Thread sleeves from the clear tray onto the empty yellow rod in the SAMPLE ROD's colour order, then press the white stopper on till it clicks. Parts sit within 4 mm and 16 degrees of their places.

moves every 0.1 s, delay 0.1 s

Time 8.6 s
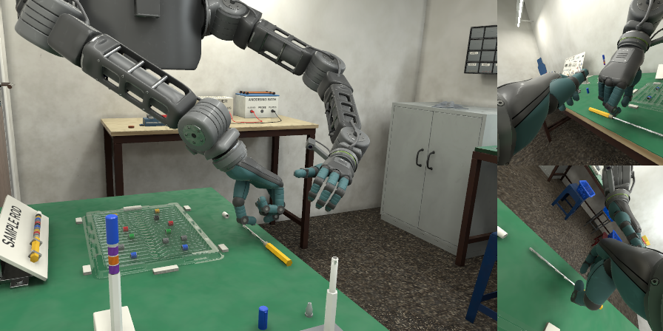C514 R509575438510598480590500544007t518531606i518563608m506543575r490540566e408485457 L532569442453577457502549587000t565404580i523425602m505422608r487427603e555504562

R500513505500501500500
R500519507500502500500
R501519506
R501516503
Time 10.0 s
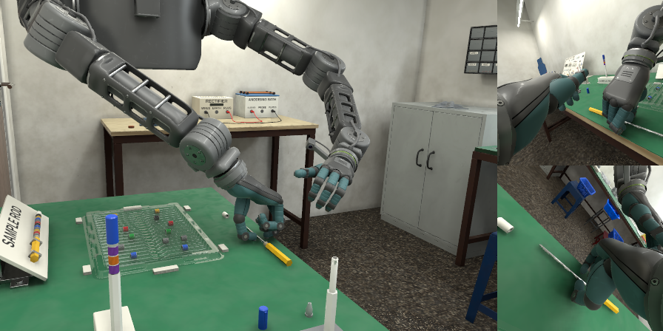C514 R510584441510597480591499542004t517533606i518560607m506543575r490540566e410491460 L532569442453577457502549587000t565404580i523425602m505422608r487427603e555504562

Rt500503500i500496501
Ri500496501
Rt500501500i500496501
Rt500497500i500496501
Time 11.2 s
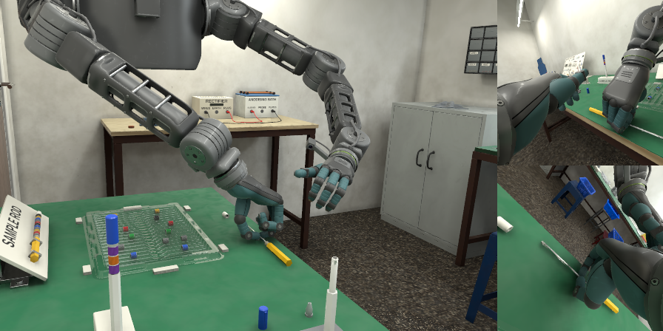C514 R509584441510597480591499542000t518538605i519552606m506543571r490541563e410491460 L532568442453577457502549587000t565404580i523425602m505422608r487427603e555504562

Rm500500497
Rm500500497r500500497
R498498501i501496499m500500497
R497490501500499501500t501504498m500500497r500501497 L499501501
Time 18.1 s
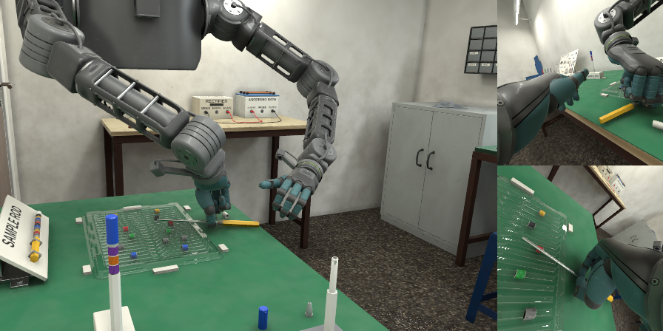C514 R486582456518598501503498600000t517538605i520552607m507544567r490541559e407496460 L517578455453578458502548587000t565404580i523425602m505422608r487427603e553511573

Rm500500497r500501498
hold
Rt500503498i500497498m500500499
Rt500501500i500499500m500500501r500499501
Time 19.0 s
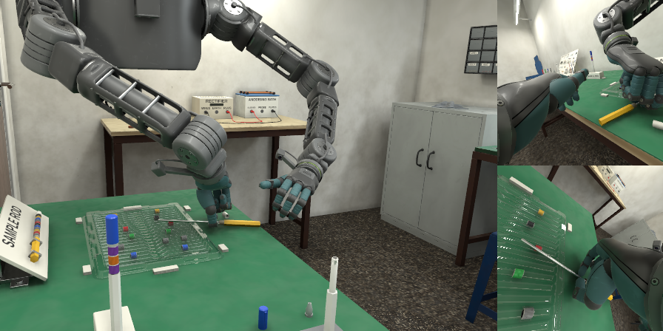C514 R486582456518598501503499600003t517533606i519558608m507544567r490541559e407496460 L517578455453578458502549587000t565404580i523425602m505422608r487427603e553511573

Rt500501500i499501500m500500505r500500505
R499500500t500501500m500500504r500500503
R497500500500499500500r500500502
R493500499500497500500
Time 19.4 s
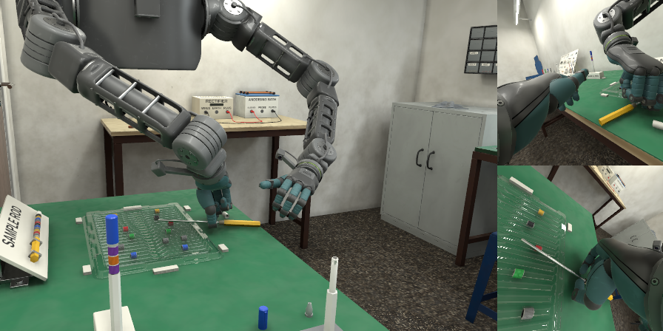C514 R486582456518598501503498600004t517533606i518561608m507543573r490540565e406496459 L517578455453578458502548587000t565404580i523425602m505422608r487427603e553511573

R490499499500496501500r500500501
R489499500500497501500
R491500500499498500500
R494501500500498500500
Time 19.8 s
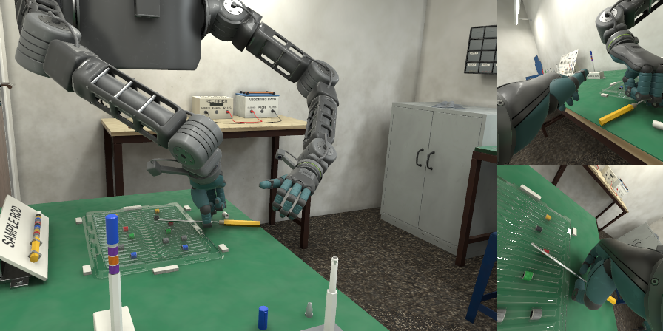C514 R482582456518598502498499600004t517533606i518561608m507543574r490540566e403495458 L517578455453578458502549587000t565404580i523425602m505422608r487427603e553511573

hold
hold
hold
hold
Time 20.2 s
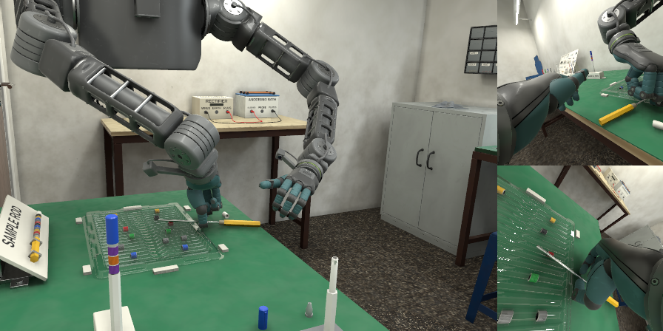C514 R481582456518598502497499600004t517533606i518561608m507543574r490540566e403495458 L517578455453578458502549587000t565404580i523425602m505422608r487427603e553511573

Rt500504500i500495500
hold
Rt500504500i501495500
Ri501495500
Ri501495500
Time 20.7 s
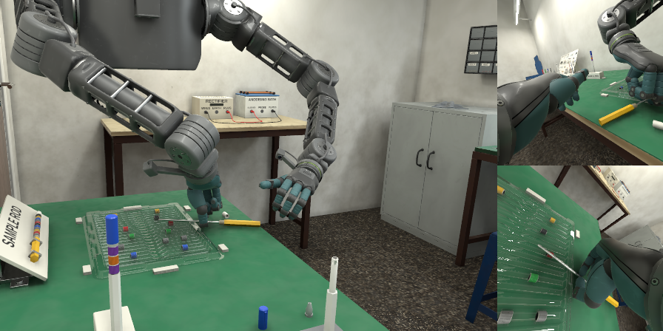C514 R481582456517598502497499600000t518537606i519556608m507543574r490540566e403495458 L517578455453578458502549587000t565404580i523425602m505422608r487427603e553511573

Rt500499500i500498500
Rt500500499i500499498
Rt501503498i501497497m500500497r500501498
Rt501505497i501496497r500500497
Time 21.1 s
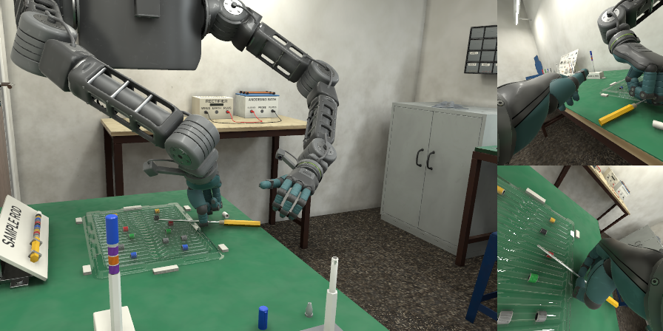C514 R481582456517598502497499600000t518537606i519553607m507543573r490540565e403495458 L517578455453578458502549587000t565404580i523425602m505422608r487427603e553511573

Rm500500497r500500497
Rt500505498i500495498m500500497r500500497
Rm500500497r500500497
R500498500m500500497r500500497
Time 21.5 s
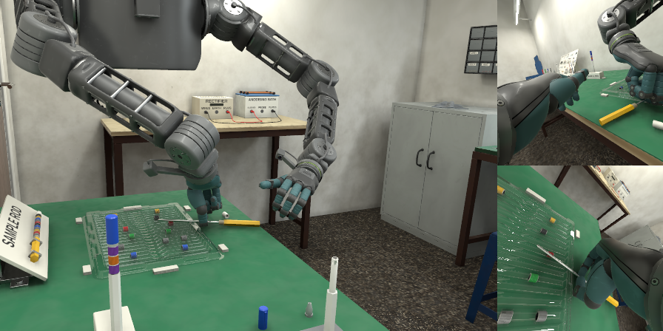C514 R481582456517598502497499600000t517538605i519552607m507544569r490541561e403495458 L517578455453578458502549587000t565404580i523425602m505422608r487427603e553511573

R500494500t501505498i501495498m500500497r500501497
R502489500500500499500m500500497r500501497
R503483499t501506498m500500497
R505478499500501498500m500500497r500501498
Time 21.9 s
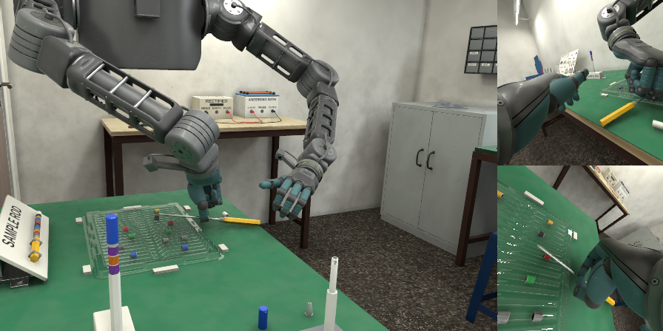C514 R482578456518598502497499600000t517539605i519552608m507544565r490541558e402492456 L517578455453578458502549587000t565404580i523425602m505422608r487427603e553511573

R506475500500501498500
R507475500500501498500i501494496m500501498r500501499
R506477500500501498500
R505480500500501498500
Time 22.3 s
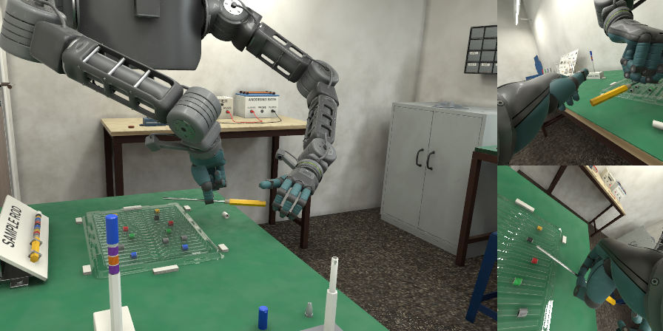C514 R484568456521598501498499600000t517539606i519552608m507544563r490543556e400487454 L517578455453578458502549587000t565404580i523425602m505422608r487427603e553511573

R504486501500501498500
R503492500
R501497500
R500499500
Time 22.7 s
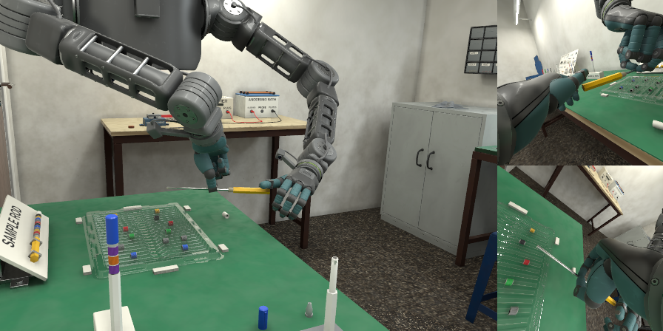C514 R486563456523597501499499600000t517539606i519552608m507545562r490543556e399485453 L517578455453578458502548587000t565404580i523425602m505422608r487427603e553511573

hold
hold
L494495506500499498500
L488490512500498496500
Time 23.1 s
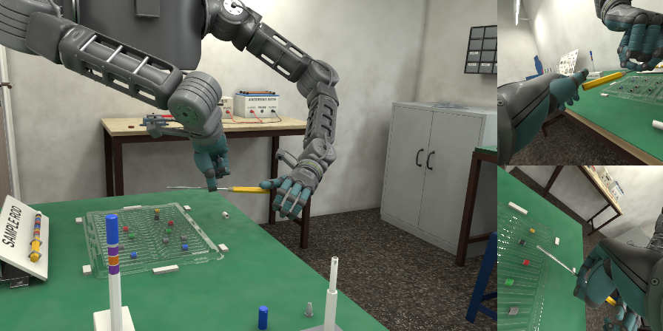C514 R486563456523597501499499600000t517539606i519552608m507545562r490543556e399485453 L516577455454578458502548587000t565404580i523425602m505422608r487427603e553511574

L483491512500496493500
L481495508500494491500
L478497503500494491500
L478498501499495492500
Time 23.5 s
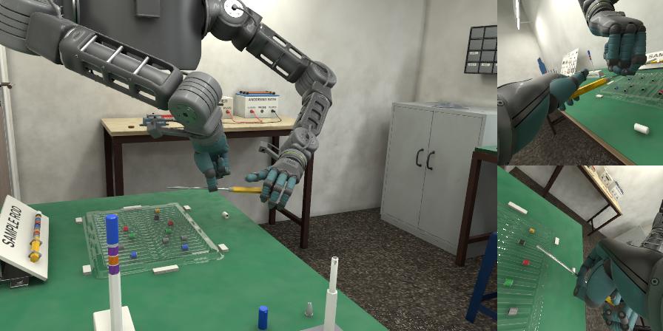C514 R486564456523597501499499600000t517539606i519552608m507545562r490543556e399485453 L509575459466583455501548588000t565404580i523425602m505422608r487427603e551514580

L479499500499496494500
L479500499500497496500
L486500499
hold
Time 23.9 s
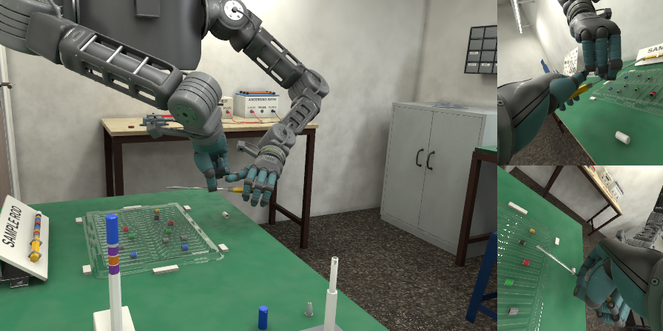C514 R485564456523597501499499600000t517539606i519552608m507545562r490543556e399485453 L501575458474585454500548588000t565404580i523425602m505422608r487427603e547519581

hold
hold
L499500499i499511492m500513491r501512491
L499501498
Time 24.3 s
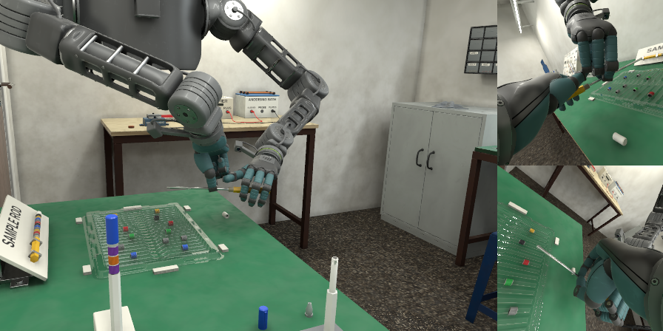C514 R486564456523597501499499600000t517539606i519552608m507545562r490543556e399485453 L501575458474585454500548588000t565404580i523428600m505426606r487431601e547519581

L499502498i500511491m500512490r500511491
Li500509490m500509489r500509490
L499502499i500507490m500508489r500508489
Li500506490m501507489r500506489
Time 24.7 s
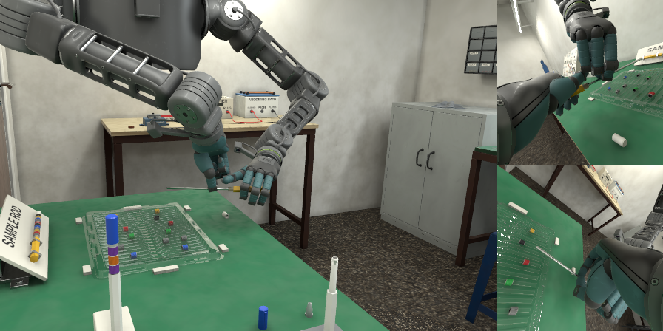C514 R486563456523597501499499600000t517539606i519552608m507545562r490543556e399485453 L501575457474585454500548588000t565404580i522442587m504441591r488445586e547520580

L499501498i500506490m501507488r500506489
L500501498i500506489m500507488r500506488
L500501498i500506489m500506488r500505488
L500501499i500501497m500501497r500501497
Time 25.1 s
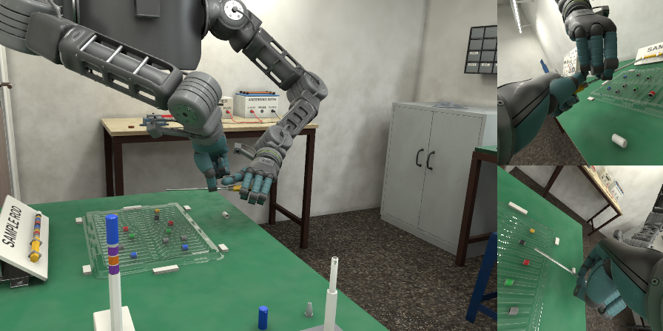C514 R486563456523597501499499600000t517539606i519552608m507545562r490543556e399485453 L501576457474585454500548588000t565404580i522449573m505450576r488453571e546520579

L499501499i500500499m500500499r500500499
L499502499t499500500i500500499m500500499r500500499
L499502498m500500497
L499502497t498499500i500500497m500500496r500500497
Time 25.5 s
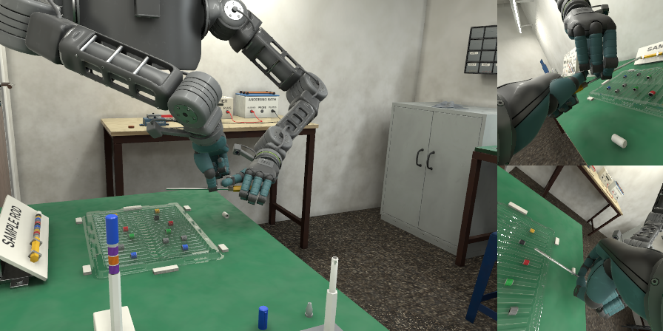C514 R486564456523597501499499600000t517539606i519552608m507545562r490543556e399485453 L500577456474585454500548588000t564404580i522450571m505450573r488453569e546521579

L499502495t496498499i500500496m500500496r500500497
L499502495m500500496r500500497
L499501496i500500496m500500495r500500496
Rt502505498 Lt496499499i501500496m500500495r500500496
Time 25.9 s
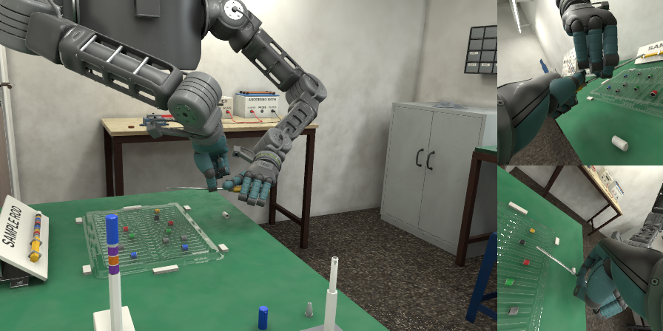C514 R485564456523597501499499600000t517539606i519552608m507545562r490543556e399485453 L500577454473585454500548588000t560402579i522450567m505450568r488453565e545521577

Li501500496m500500495r500500496
Lt499500500i500499496m500499496r500499496
R500498500t501504498i501495497 Lt504502501i500499496m500499496r500499496
R498492500t500501499i500498499 Lt507503502i500499496m500499496r500499497
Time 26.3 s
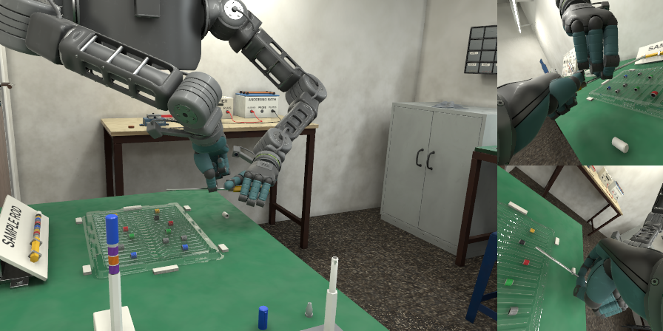C514 R486564456523597501499499600000t517539606i519552608m507545562r490543556e399485453 L500577454473585454500548588000t558402578i523450563m505451563r488453560e545521577

R495483499t500499500i500501500 Li500499496m500499496r500499496
R490470496499501499500t500497500i500503500 Li500499496m500499496
R486459492497503498500t500489500i499512499m500499503r500499503 L501500500500499500500i500499496m500499496r500499496
R486454483493507496500i498513499m500499507r500499505 L509501499501494498500i501499496m500499496
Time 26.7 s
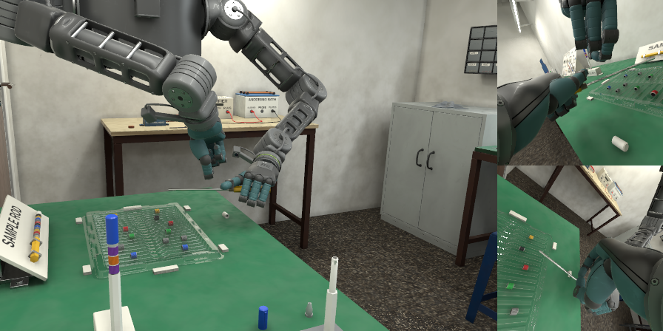C514 R482552454524597499501501600001t517535606i519556608m507544563r490542557e392478449 L500577454474585454500548588000t564404580i523451560m505452560r488454558e545522577

R489456474490511494500t500493500m500498507r500499505e468465490 L519503498502488496500i501499496m500498496r499499496
R495469470488513493500m499500506r500499505e473472494 L530510498504482494500i500499496m500498496e490511506
R499484472489512494500m499500505r500499505 L534515497505479493500m500498496r499499496e486513504
R502495481492508496500 L527517498504483494500i500498497m500498496e484513502
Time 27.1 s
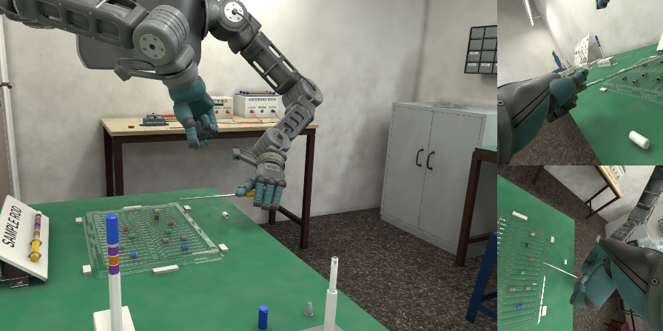C514 R480539443531593479518516597012t517528606i517566607m506543572r490541564e380467446 L512581454490588454484544588000t564404580i523453557m505454557r487455555e541526580

R502500490496504498500 L514517500502491497500m500498496r500499496e487512501
Rm500501501 L505511500m500498496e493507500
L501504500500499499500r500498496e497503500
R500500500 Lr500498496e499501500
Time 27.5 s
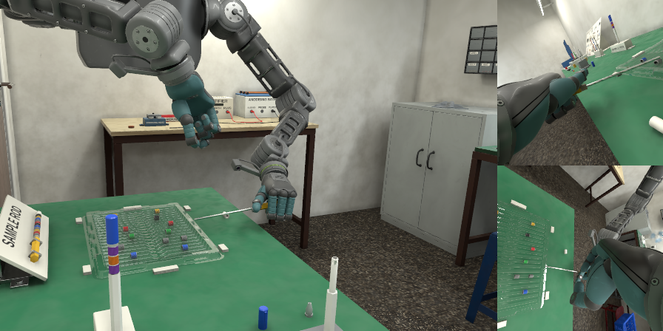C514 R480539440532591475522519596012t517528606i517566607m506543574r490540566e379467446 L515586454497589455478543588000t564404580i523453556m505455554r487456553e538529580

hold
Lr500498496
L500497499501498499500
L500494498502495497500r500498497
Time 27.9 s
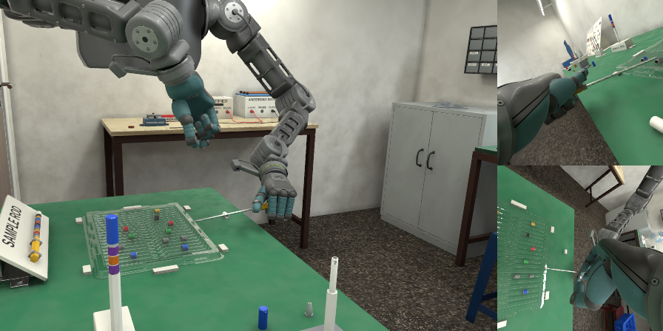C514 R480539440532591475522519596012t517528606i517566607m506544574r490540566e379467446 L516586454498590456477543587000t564404580i523453556m505455553r488457549e538529580

L498493496503492495500r500498497
L496497495504490494500r500498497
L494505496503492496500
L495511497502496498500
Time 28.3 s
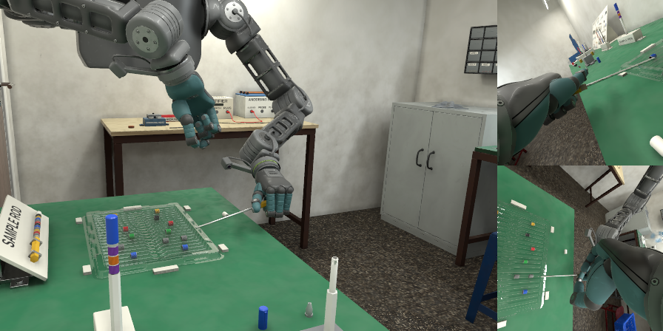C514 R480539440532591475522519596012t517528606i517566607m506544574r490540566e379467446 L515585452509591460470540586000t564404580i523453556m505455553r488457547e534532576

L498509499
L500503499500499499500
hold
hold
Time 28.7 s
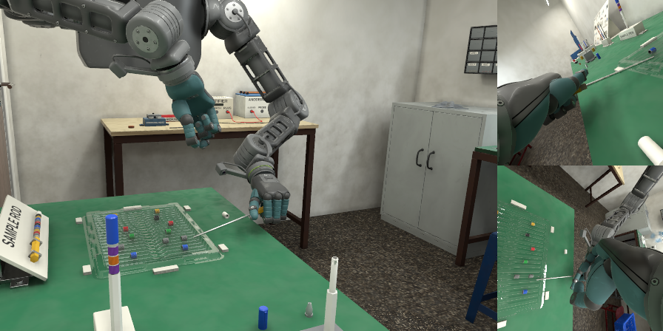C514 R480539440532591475522519596012t517528606i517566607m506544574r490540566e379467446 L514587452510591461469540586000t564404580i523453556m505455553r488457547e532534575

L500494501500501500500
L501488501
L502490500500503500500
L501497500500505500500
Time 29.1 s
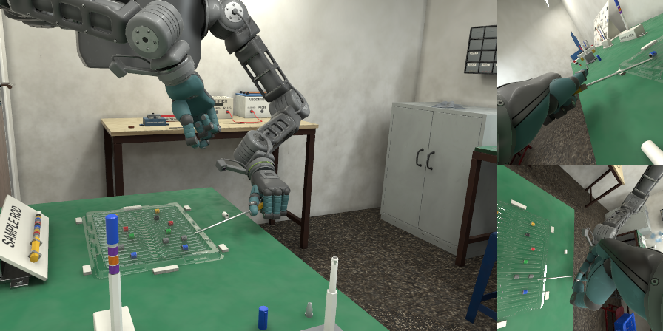C514 R480539440532591475522519596012t517528606i517566607m506544574r490540566e379467446 L514584452510591461470540587000t564404580i523453556m505455553r488457547e534532576

L499507500500504500500e505496500
L498512500
L497510499
hold
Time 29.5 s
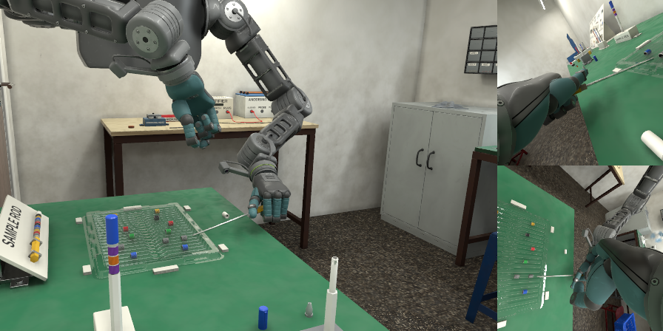C514 R480539440532591475522519596012t517528606i517566607m506544574r490540566e379467446 L514587452508591460473540588000t564404580i523453556m505455553r488457547e534532575

L500501500
hold
hold
hold
L497501498500501500500
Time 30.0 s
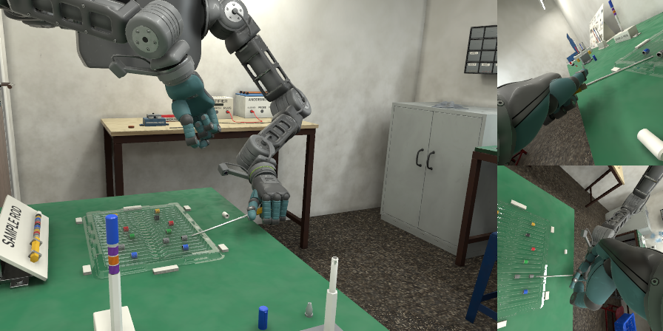C514 R480539440532591475522519596012t517528606i517566607m506544574r490540566e379467446 L514587452508591460473540587000t564404580i523453556m505455553r488457547e534532575

L493502497500502500500
L492502496
L494501497500501499500
L495500497
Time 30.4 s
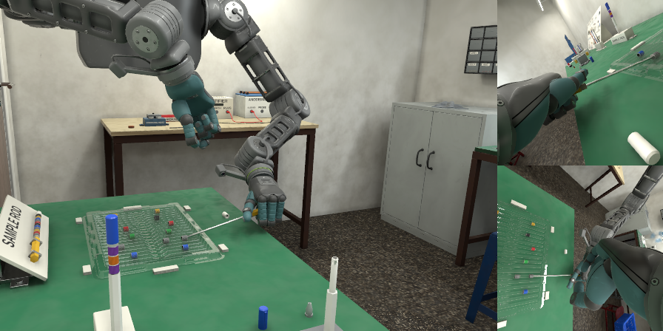C514 R480539440532591475522519596012t517528606i517566607m506544574r490540566e379467446 L511588450507591460475540588000t564404580i523453556m505455553r488457547e533533574

L495499498
L495499498
L494500499
L493499498
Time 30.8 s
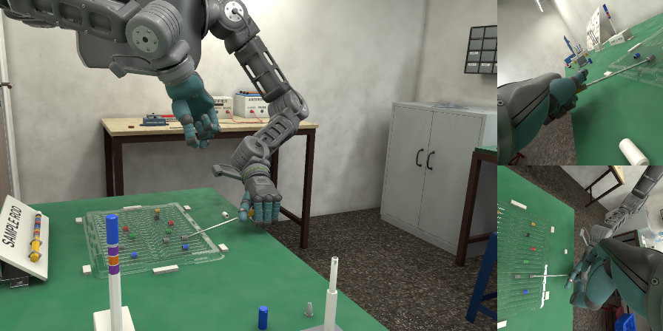C514 R480539440532591475522519596012t517528606i517566607m506544574r490540566e379467446 L509588449507591460475541588000t564404580i523453556m505455553r488457547e532534573

L491498497500500502500
L490495496498500512500
L490494499496499522500
L490491505495500530500e506496513
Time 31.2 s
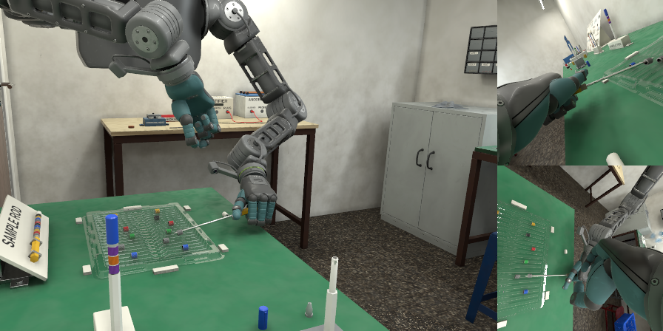C514 R480539440532591475522519596012t517528606i517566607m506544574r490540566e379467446 L504586448494590457468539587000t564404580i523453556m505455553r488457547e531534574

L488489510495501534500e509494517
L489486514494502536500e510493520
L489487518494502535500e508494523
L492489521495502526500
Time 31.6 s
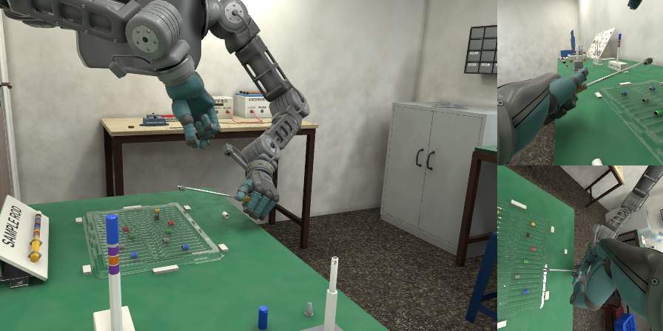C514 R480539440532591475522519596012t517528606i517566607m506544574r490540566e379467446 L498580453452572450453527584000t564404580i523453556m505455553r488457547e534532582

L495493523497502515500
L498499523499501503500
L501503523501500493500
L505509522504498480500
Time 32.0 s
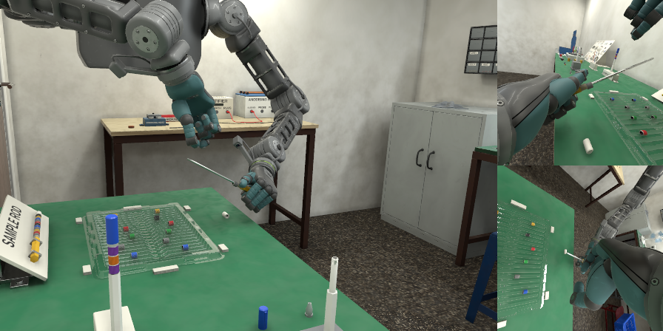C514 R480539440532591475522519596012t517528606i517566607m506544574r490540566e379467446 L496579463446567449452525584000t564404580i523453556m505455553r488457547e534531591

L509513519505497470500
L511513514506497465500
L512512510506498465500e495504501
L511509505505500468500e497503496
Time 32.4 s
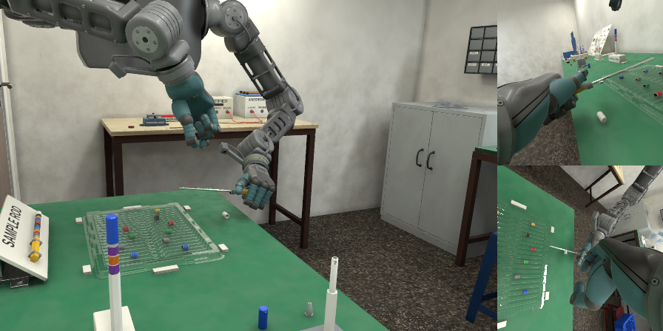C514 R480539440532591475522519596012t517528606i517566607m506544574r490540566e379467446 L502585470483588455464537586000t564404580i523453556m505455553r488457547e531532596

L509507502503501474500e496504494
L503505499502500483500
L498503499502500491500
L497501499
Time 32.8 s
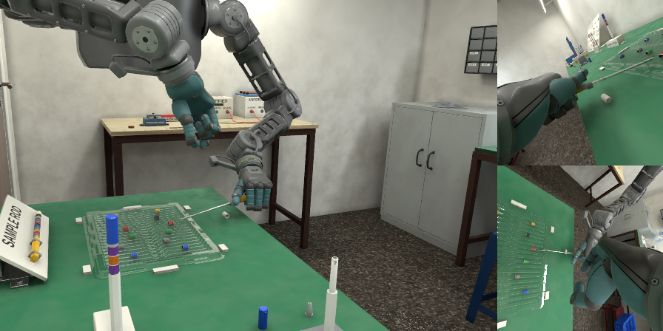C514 R480539440532591475522519596012t517528606i517566607m506544574r490540566e379467446 L505587470507591459475541588000t564404580i523453556m505455553r488457547e529534593

hold
hold
hold
L496501498
L492501496
